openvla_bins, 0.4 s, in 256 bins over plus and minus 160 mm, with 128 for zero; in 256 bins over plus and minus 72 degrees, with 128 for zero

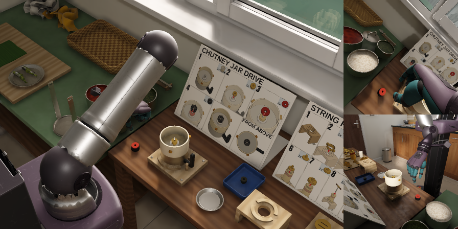R -127 31 1631, 1 71 70, 58 -58 57, 20, tips 15 22 124, 15 71 126, 6 43 74, -10 40 66, -21 40 59. Base. Camera 1313, 0 -71 -71

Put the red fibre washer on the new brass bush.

128 156 155 127 125 125 52 128 128 128 128 128 128 128 128 128 128 128 128 128 128 128 128 128 128
